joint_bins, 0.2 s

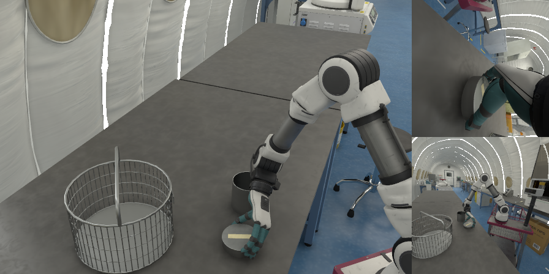R joints 69 34 0 122 -130 -66 -31, 563 -418 24, 64 -1 -77, 2 100 1, 96, tips 16 -15 121, 21 106 124, 5 102 126, -12 99 122. Camera 939 283 831, -30 -80 -51, -94 34 1

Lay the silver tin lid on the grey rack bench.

128 131 128 128 129 130 126 235 129 125 127 128 130 127 128 131 128 128 128 128
